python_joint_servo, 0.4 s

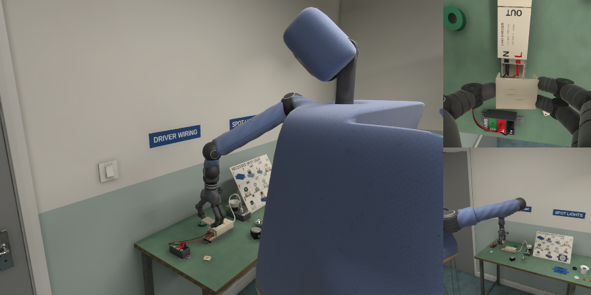R joints 102 29 -122 101 -60 0 -30, 790 -140 915, 9 2 -100, -98 -18 -9, 51, tips 0 -38 167, 15 36 167, -15 36 167. Torso joints 781. Base. Camera -299 621 1584, 77 -60 -22, -62 -79 -2
arm.servo_j([1.772, 0.504, -2.129, 1.756, -1.041, 0.007, -0.531])
arm.gripper.move(0.051)
arm.move_thumb(0.000, -0.038, 0.167)
arm.move_index(0.015, 0.036, 0.167)
arm.move_middle(-0.015, 0.036, 0.167)
torso.move(0.781)
base.move(0.000, 0.000, 0.000)

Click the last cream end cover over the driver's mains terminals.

arm.servo_j([1.742, 0.462, -2.140, 1.630, -1.067, 0.122, -0.604])
arm.gripper.move(0.037)
arm.move_thumb(0.000, -0.012, 0.155)
arm.move_index(0.015, 0.014, 0.159)
arm.move_middle(-0.015, 0.015, 0.159)
base.move(0.000, 0.000, -0.001)
